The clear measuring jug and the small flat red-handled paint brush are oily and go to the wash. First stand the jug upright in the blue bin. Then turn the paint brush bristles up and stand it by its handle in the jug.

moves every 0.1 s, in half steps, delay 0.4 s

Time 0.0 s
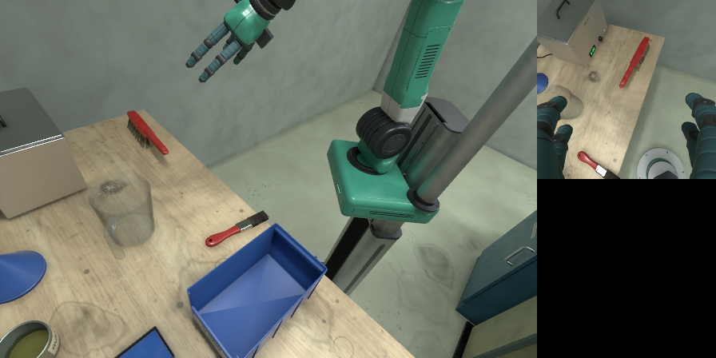C544 R479561404445581519539505592126t518426647i518574647m482574647r482426647e587502412

hold
R495506494499496498500
R489514488498488493500
R481522480497480491500
R476528476495474488500
R473530471493470488500
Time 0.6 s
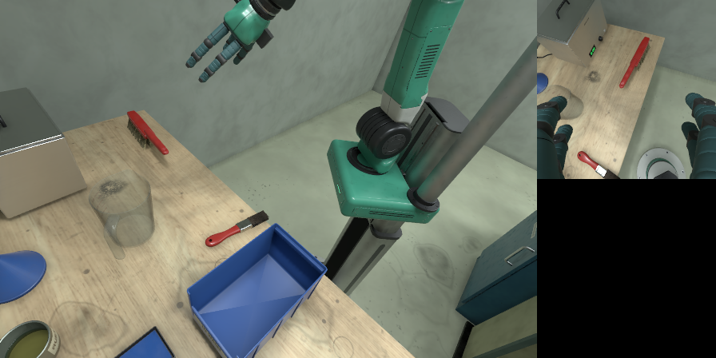C544 R479561404445581519539505592126t518426647i518574647m482574647r482426647e587502412

R473534471491466489500
R473534471488464492500
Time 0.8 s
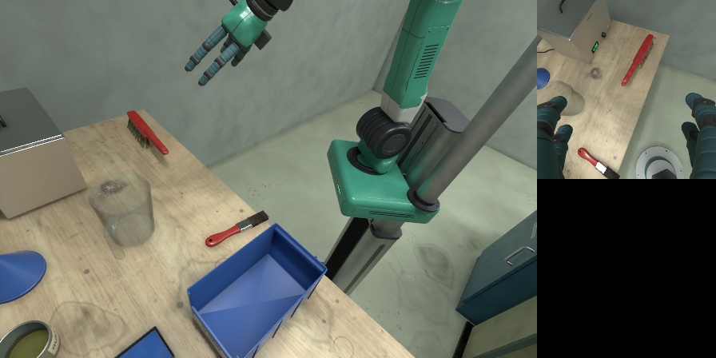C544 R478562402447583515535505594126t518426647i518574647m482574647r482426647e585502412

R473534471487462494500
R473532471489462497500
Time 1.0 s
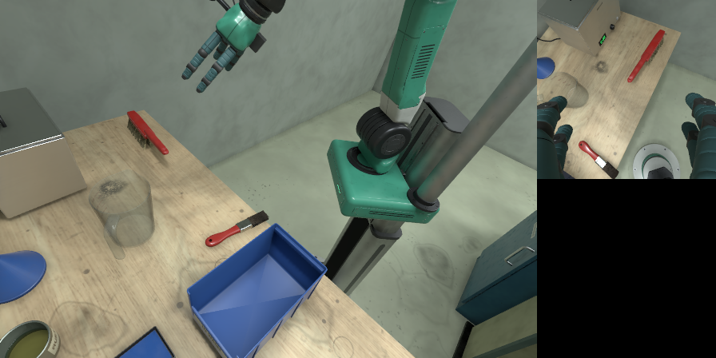C544 R476565399449586509526505596126t518426647i518574647m482574647r482426647e582503411

R473532471488462498500
R475532472487464502500
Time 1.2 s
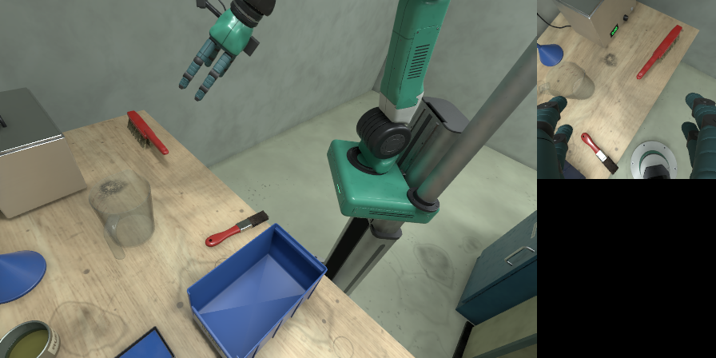C544 R473569396452588500515508599126t518426647i518574647m482574647r482426647e578504411

R475530474488466505500
R477532472488466507500
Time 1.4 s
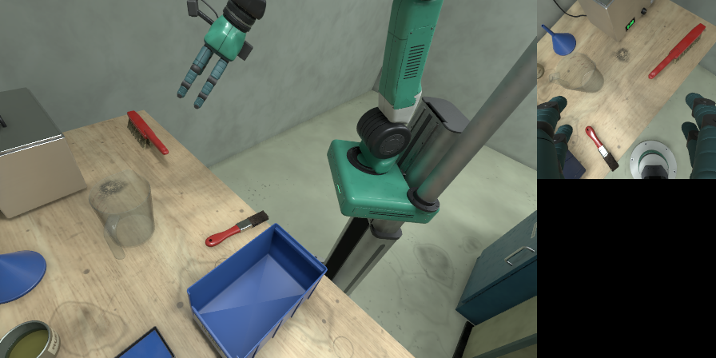C544 R471572393454588490502512599126t518426647i518574647m482574647r482426647e574504411

R475532474488466511500
R476532474488468513500
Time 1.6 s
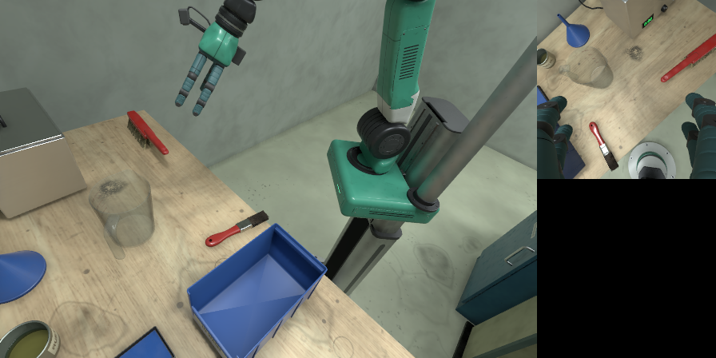C544 R468575390456588481489516598126t518426647i518574647m482574647r482426647e570506411

R476530474490470514500
R477530472489472516500
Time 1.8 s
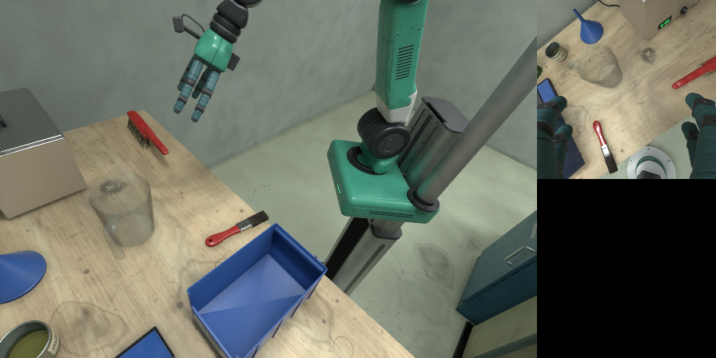C544 R466578387457586472478520596126t518426647i518574647m482574647r482426647e567507412

R477532472490474518500
R477534472492476520500
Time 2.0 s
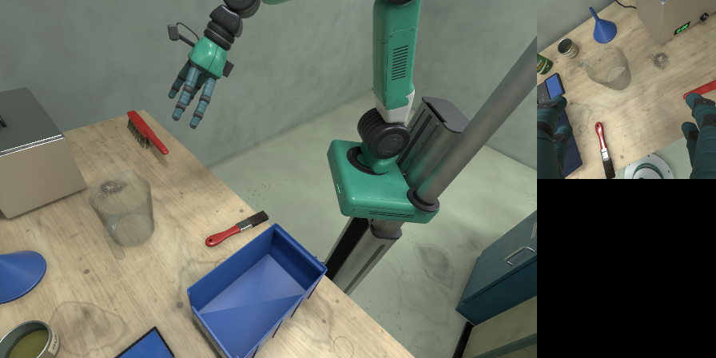C544 R463581384458583464466523591126t518426647i518574647m482574647r482426647e563508412

R475532472494478521500
R476532470494480521500
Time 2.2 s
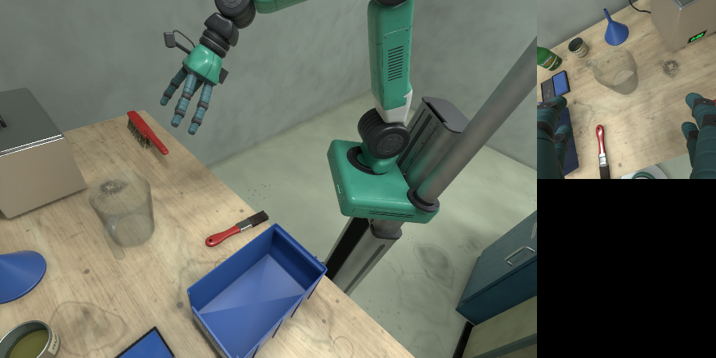C544 R461584381458580457456524587126t518426647i518574647m482574647r482426647e560509412

R476534470495480524500
R474536467497482524500
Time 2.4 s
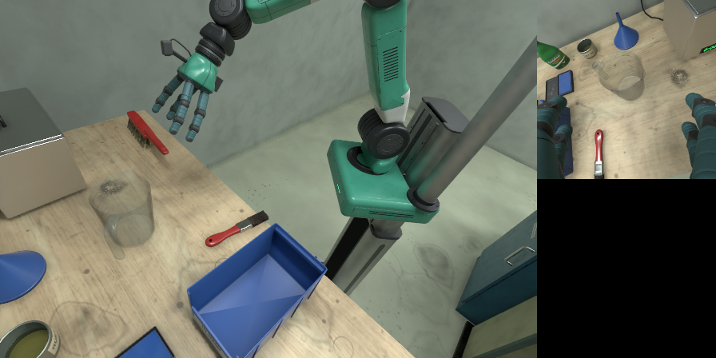C544 R459587378458577452450524583126t518426647i518574647m482574647r482426647e556511413

R472536467501482525500
R472536467501484523500
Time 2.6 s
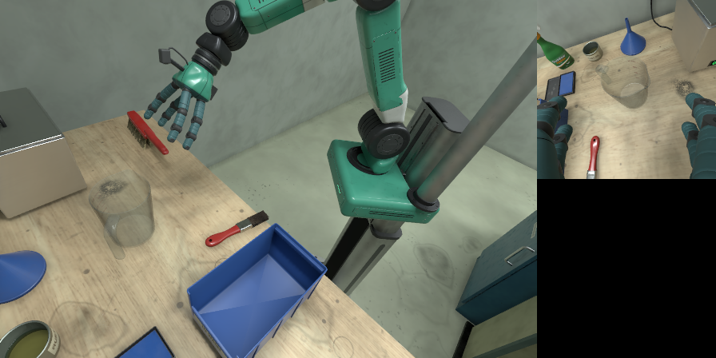C544 R457590376456572447442522578126t518426647i518574647m482574647r482426647e553513413

R476534470504488522500
R477532472502490520500
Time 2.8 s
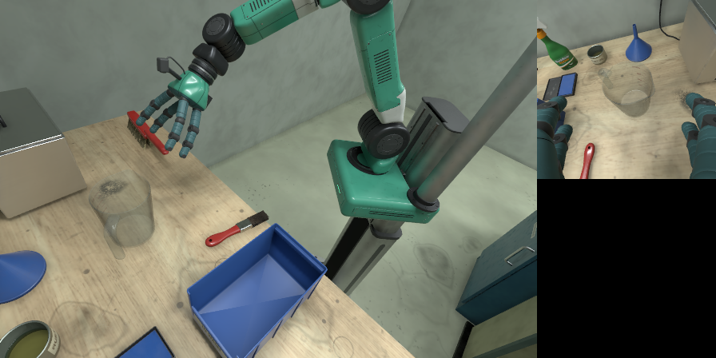C544 R454593372455568442435519574126t518426647i518574647m482574647r482426647e549515412

R479528473503492518500
R485520481502494513500
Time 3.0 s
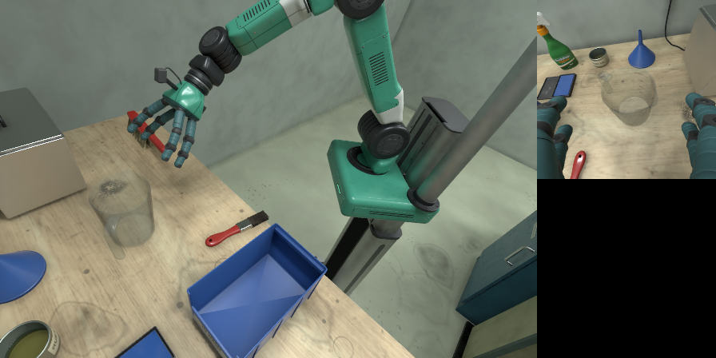C544 R451597368452563439428512568126t518426647i518574647m482574647r482426647e546517411

hold
hold
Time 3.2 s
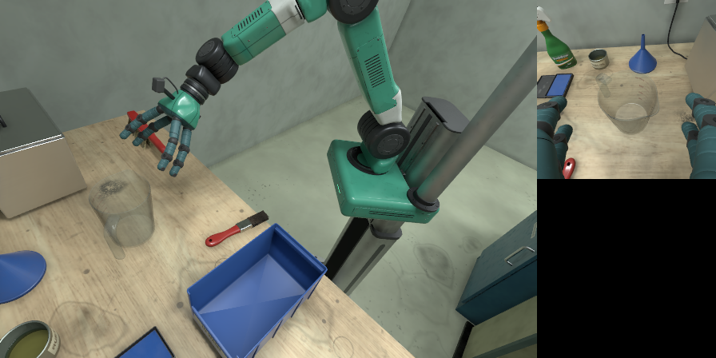C544 R448601365450560438425506566126t518426647i518574647m482574647r482426647e542519410

R500498500
hold
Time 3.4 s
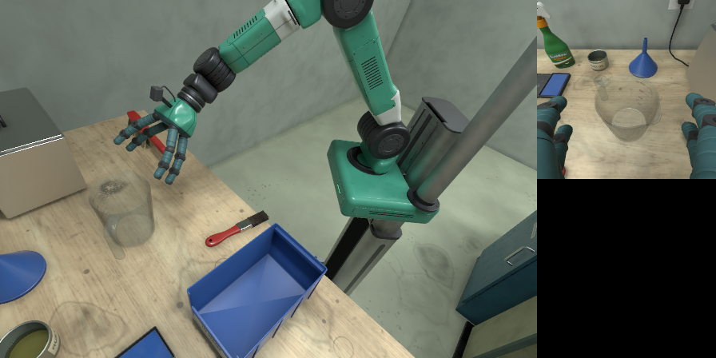C544 R446603362449558437423501564126t518426647i518574647m482574647r482426647e539521409

R497502497
R490512484500502500500
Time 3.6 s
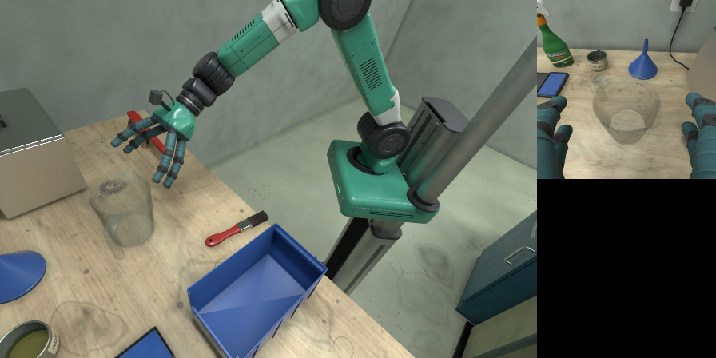C544 R446604362448558437422500563126t518426647i518574647m482574647r482426647e538522408

R478524470
R468534459500504500500
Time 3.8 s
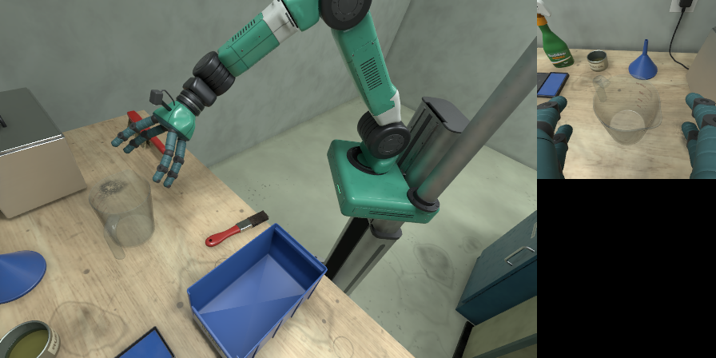C544 R446604362448557437422500563126t518426647i518574647m482574647r482426647e538522408

R466536459
R470534462
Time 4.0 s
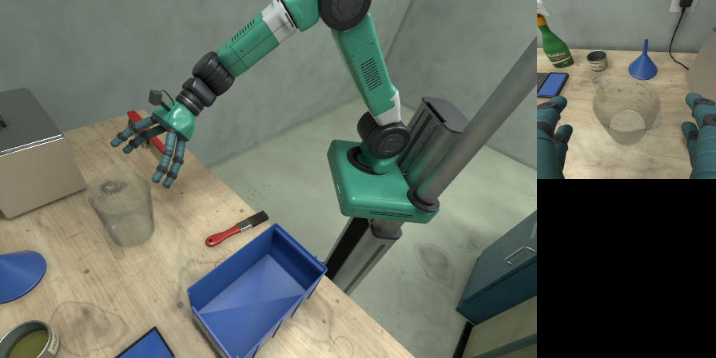C544 R446604362448558437422500563126t518426647i518574647m482574647r482426647e538522408

R473532465
R475526472
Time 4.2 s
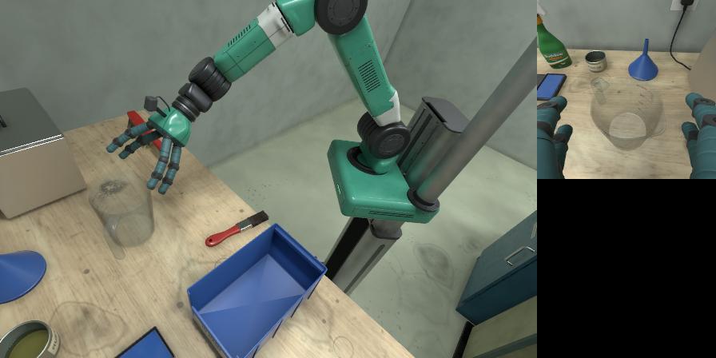C544 R444606359448558437423500564126t518426647i518574647m482574647r482426647e536524407

R482520478
R489510488
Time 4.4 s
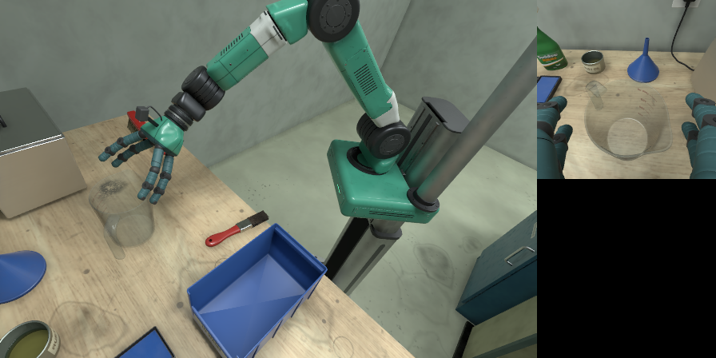C544 R440610354447558438424500565126t518426647i518574647m482574647r482426647e533527404

hold
hold
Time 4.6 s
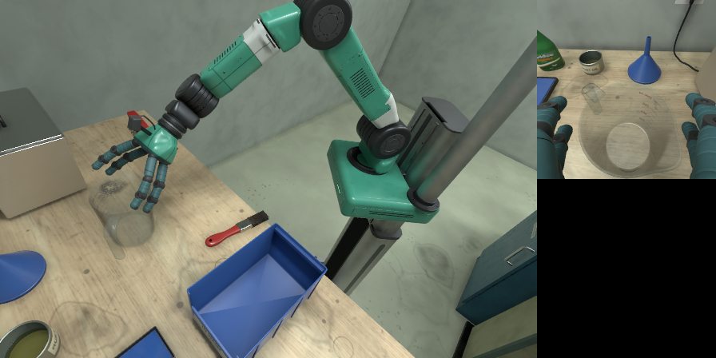C544 R437614350447558438424500565126t518426647i518574647m482574647r482426647e530531402

Rt500501500i500499500m500499500r500501500
Rt500512500i500488500m500488500r500512500
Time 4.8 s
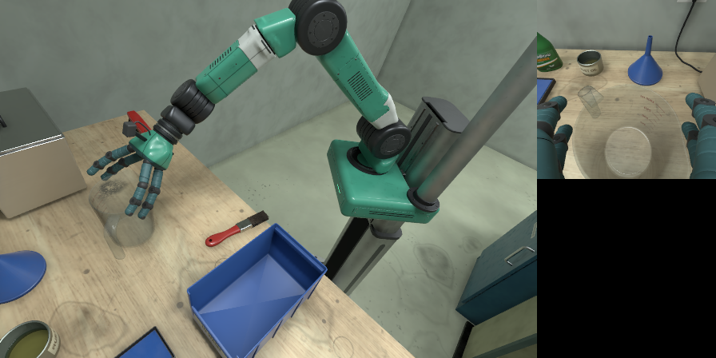C544 R435615348447558438424500565126t518426647i518574647m482574647r482426647e528533400

hold
Rt500511499i500489499m500489499r500511499
Rt500498501i500501501m500500501r500500501
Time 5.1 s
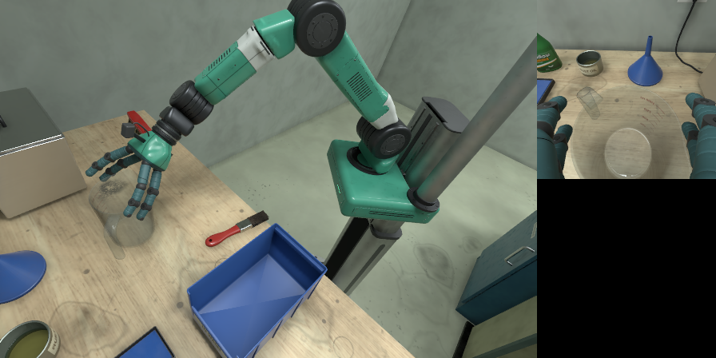C544 R435615348447557438424500565126t518426647i518574647m482574647r482426647e527534400

Rt500501502i500494503m500490504r500509504
Rt500508503i500483504m500479505r500521505
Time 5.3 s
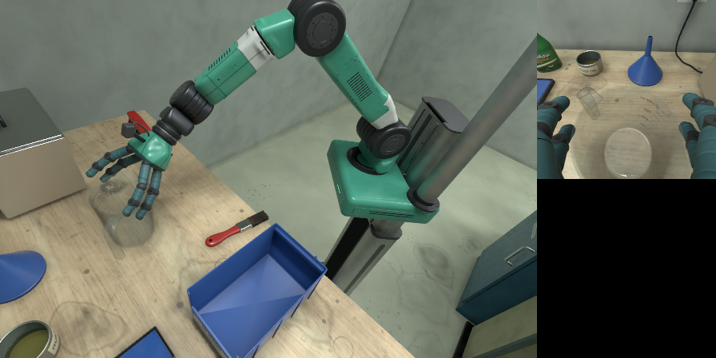C544 R435615348447557438424500565126t518429647i518571647m482571647r482429647e527534400

Rt500515503i500475503m500472504r500528504
Ri500480502
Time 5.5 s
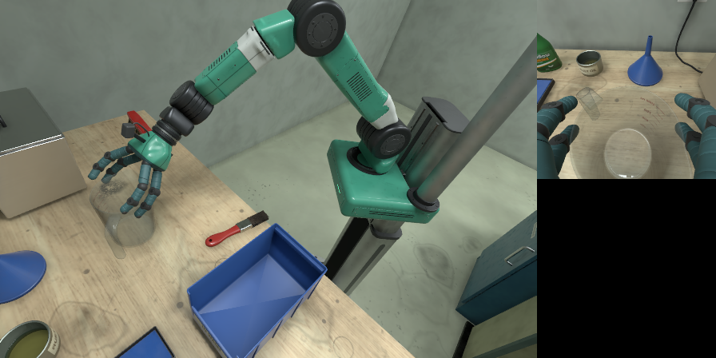C544 R435616348447557438424500565106t518439647i518561647m482565646r482435646e527534400

hold
hold
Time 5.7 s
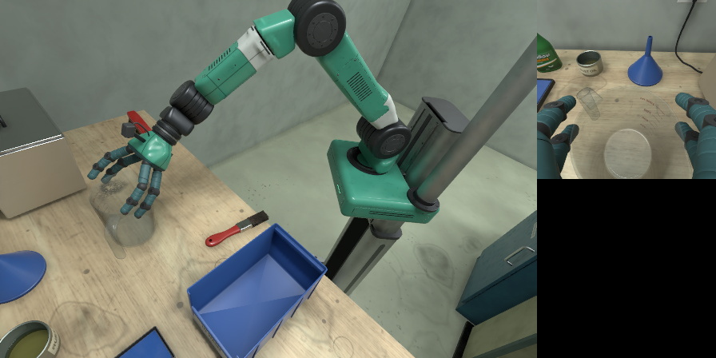C544 R435615348447557438424500565111t518436648i518563648m482566647r482434647e527534400

Rt500501500
Rt500490496i500522495m500495498r500506498
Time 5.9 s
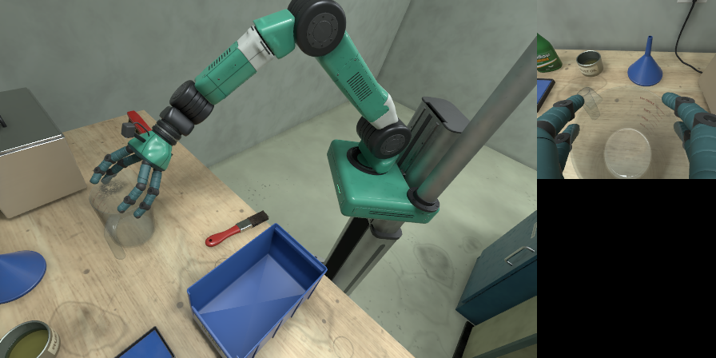C544 R435615348447557438424500565082t518447650i518545651m482564648r482436648e527534400

Rm500494498r500507498
Rm500493498r500508498
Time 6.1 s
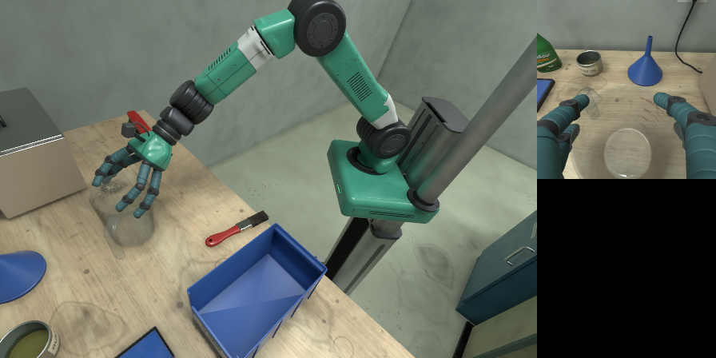C544 R435615348447557438424500565073t518450651i518539651m482564648r482436648e527534400

R500484500m500491499
R500458500m500490500r500509500
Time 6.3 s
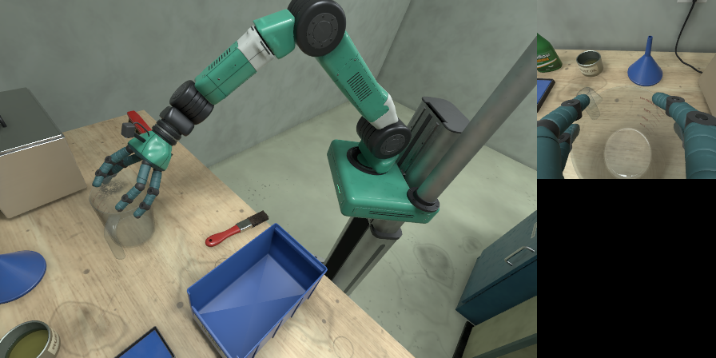C544 R435615348447557438424500565071t518451651i518538651m482564648r482436648e527534400

R502430501500502500500m500489501r500510501
R504414499499506502500m500488502r500511502
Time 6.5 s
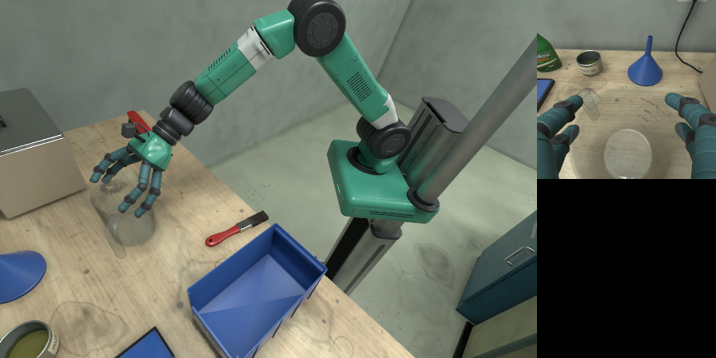C544 R435616348447558438424500565097t518442648i518555648m482565645r482436645e527534400

R514400494499514504500m500487503r500512502
R525394487500524508500r500513503
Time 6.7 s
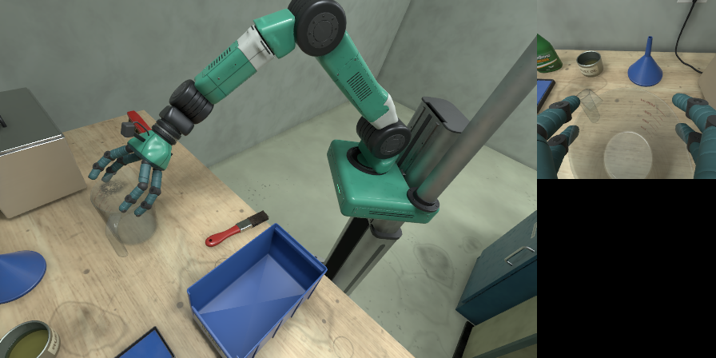C544 R435614348447558438424500565102t518441647i518559647m482565644r482436644e527533400

R544394478498532508500m500486504r500514503
R564404469496534505500m500485503r500515503
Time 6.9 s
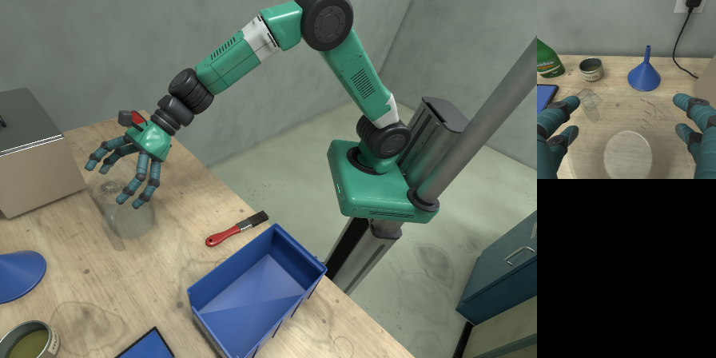C544 R435607348446557438424500566103t518441647i518560646m482564644r482436644e530531400

R579424461496532501500m500484503r500516503
R592444452496530499500m500483503r500517503
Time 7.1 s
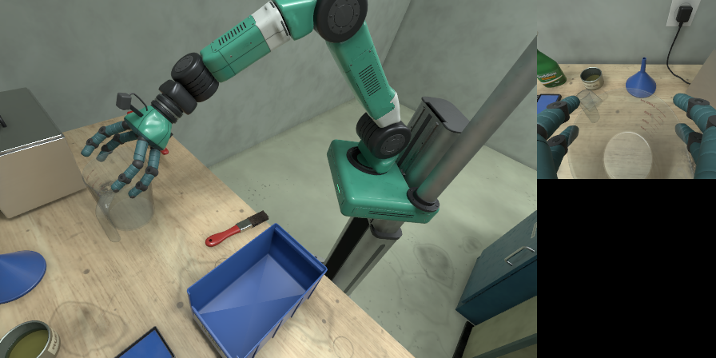C544 R436597348442556441428499570103t518441647i518560646m482564644r482436644e535526400

R603466448497530495500m500482503
R608486447500530494500m500481503r500518503
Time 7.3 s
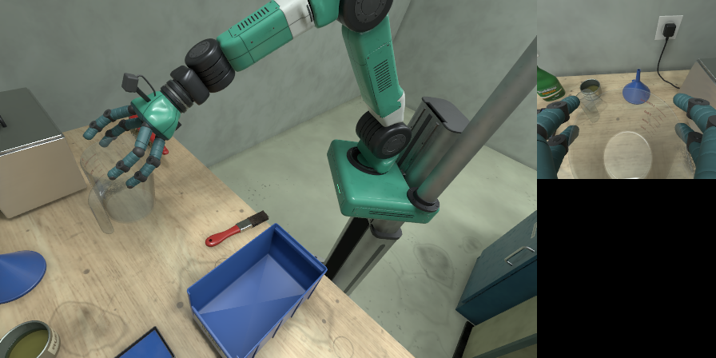C544 R441586345434554448437498577103t518441647i518560646m482564645r482436645e544519399

R608498447500528494500m500480503r500519503
R608504447500526494500m500479503r500520504
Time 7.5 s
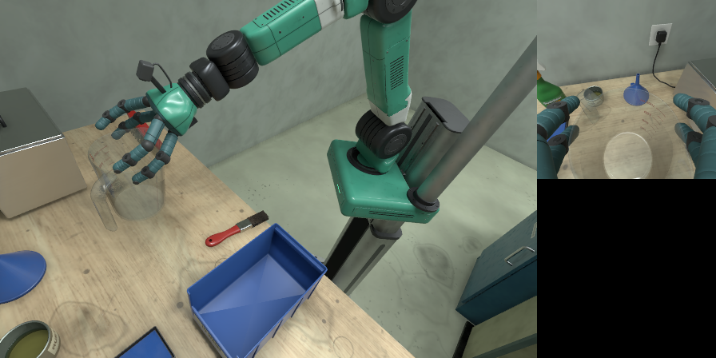C544 R449579342429553454446499584103t518441647i518560646m482564645r482436645e554514397

R608506447500526494500r500521503
R608508447501524496500m500478503r500522503
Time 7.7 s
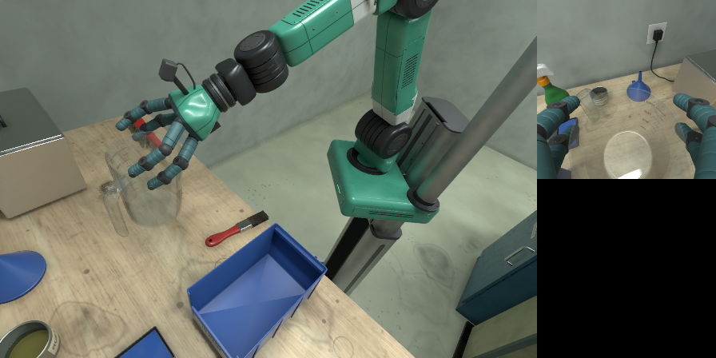C544 R459576337425554462455500589103t518441647i518560646m482564645r482436645e563510396

R608506445501522496500m500477503r500523503
R608506445501520498500m500476503r500524503
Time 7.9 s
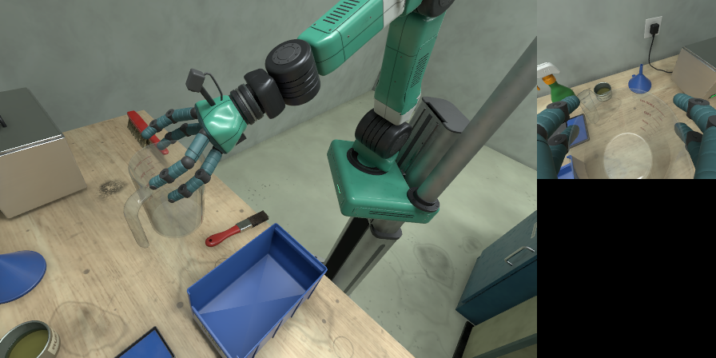C544 R470576332423555469464501593103t518441647i518560646m482564646r482436645e570508394

R603506449502516499500m500475503
R594506453502514499500r500525502
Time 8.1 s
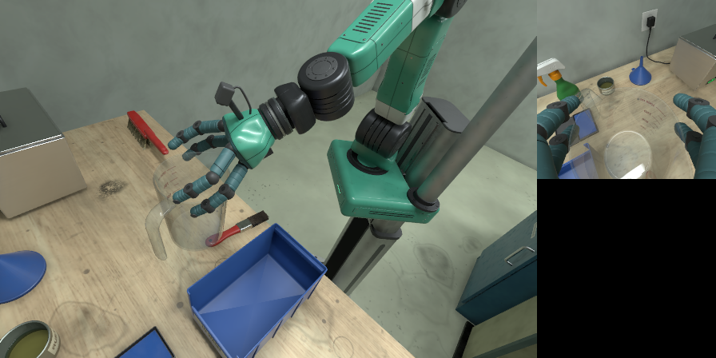C544 R480576327421557476472502596103t518441647i518560646m482564646r482436646e575507392

R581504460502510499500m500474502r500526502
R569502466502506501500m500473502r500527502
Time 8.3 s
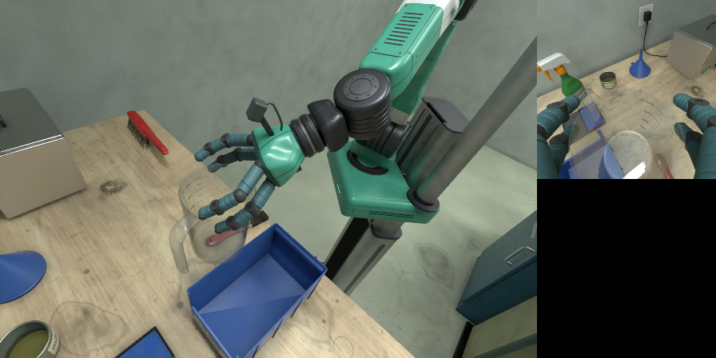C544 R489577323420557480477502597103t518441647i518560646m482564646r482436646e579507389

R547502476m500472502
R522500490500502500500m500471502r500528502
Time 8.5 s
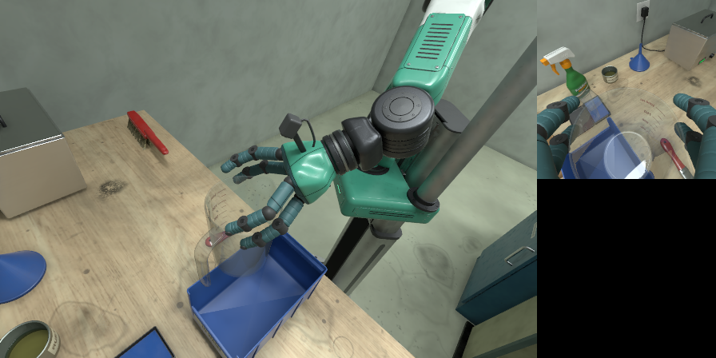C544 R502578317419558487484501599103t518441647i518560646m482564646r482436646e582507386

Rm500471501r500529502
Rm500470501
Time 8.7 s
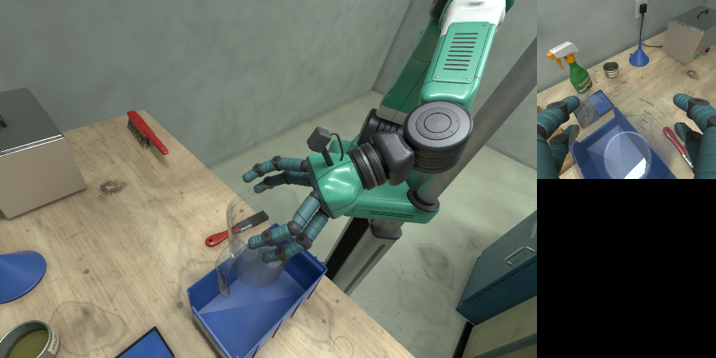C544 R509578313419558490488500599103t518441647i518560646m482564646r482436646e585508383

R498500499m500469501r500530501
R500504500m500469501r500531501
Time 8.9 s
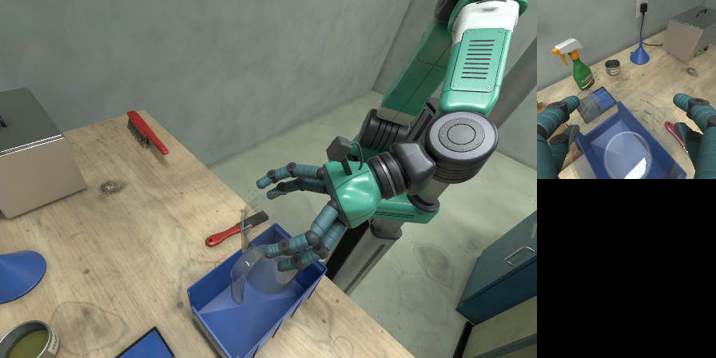C544 R514578311419557491488500599103t518441647i518560646m482564646r482436646e586508381

R500524500m500468501r500532501
R501546498m500467501r500533501
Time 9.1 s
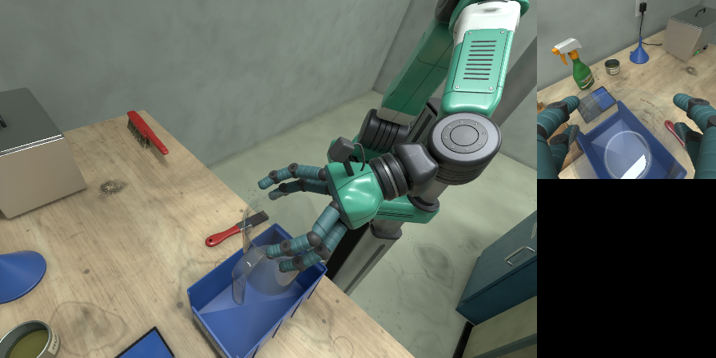C544 R514578311419558491489500599103t518441647i518560646m482563646r482436646e587508381

R501564498500502500500m500467500
R501574498m500466500r500534501
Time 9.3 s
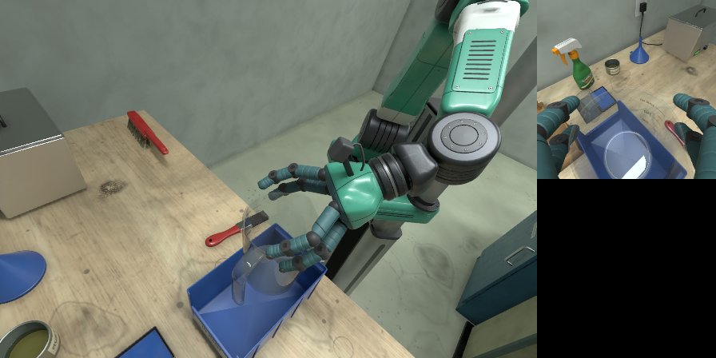C544 R514578311419558491489500599103t518441647i518560646m482563646r482436646e587508380

R500580500m500465500
R500582500r500535500
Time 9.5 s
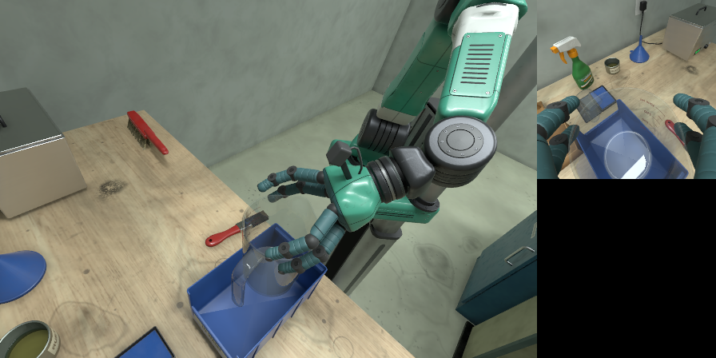C544 R514581311419558491489500599103t518441647i518560646m482563646r482437646e586509380

R500580500m500464500r500536500
R500570500m500463500r500537500
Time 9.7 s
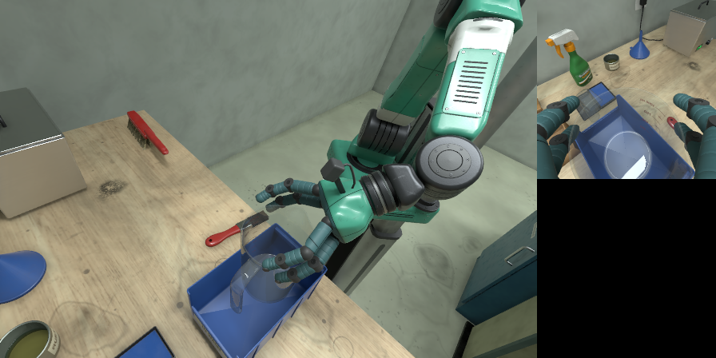C544 R514588311419558492490500599103t518441647i518560646m482563646r482437646e585510377

R502560501r500537500
R501550502m500462500r500538500
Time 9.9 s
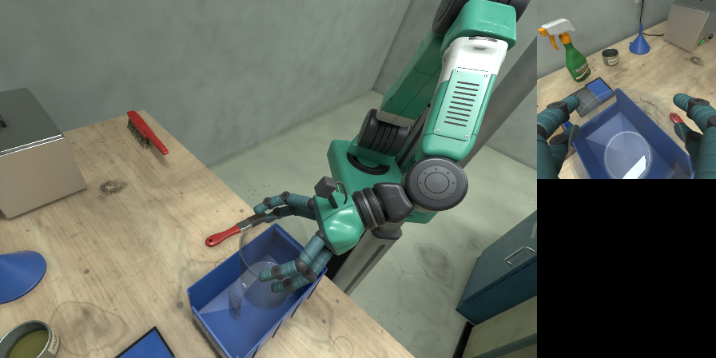C544 R514596310419558492490500599103t518441647i518560646m482563646r482437646e584512373

R500540500
R500530500m500461499r500539499
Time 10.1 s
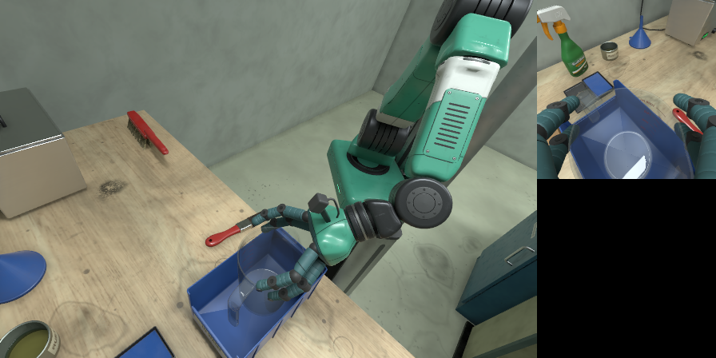C544 R514604310419558492490500600103t518441647i518560646m482563646r482437646e583515368

R500516500m500460499r500540499
hold
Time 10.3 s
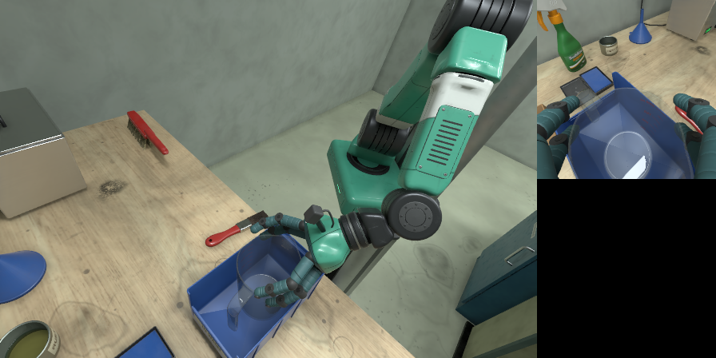C544 R514609310419558492490500600103t518441647i518560646m482563646r482437646e581517365

Rm500459499r500540499
Rr500541499
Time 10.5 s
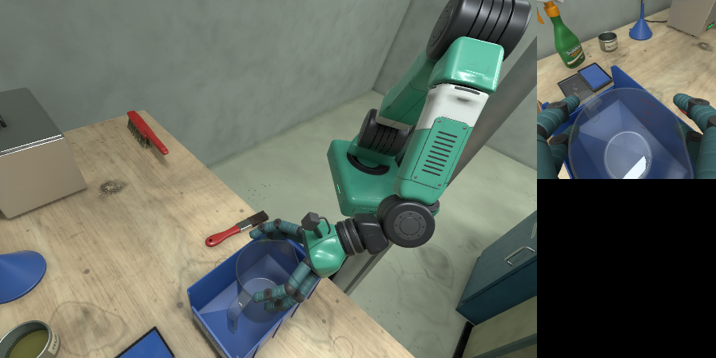C544 R514613310419558492490500599103t518441647i518560646m482563646r482437646e580519362

Rt500499500i500501500m500497501r500502501
Rt500487500i500513500m500510501r500490501
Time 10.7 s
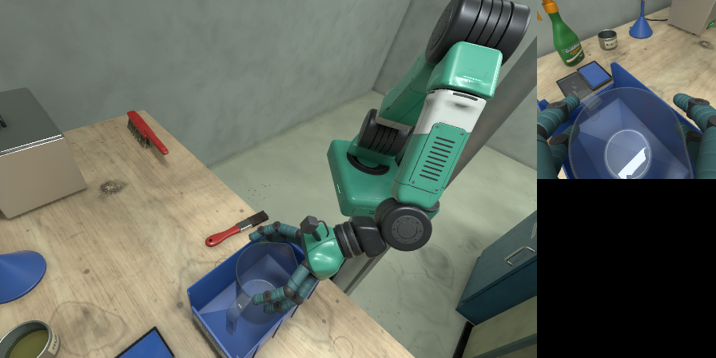C544 R514615310419558492490500599103t518441647i518560646m482563646r482437646e580520361

Rt500489501i500511501m500509502r500491502
Ri500511500m500510501r500490501
Rt500496500m500504500r500496500
Rt500497499m500501500r500499500
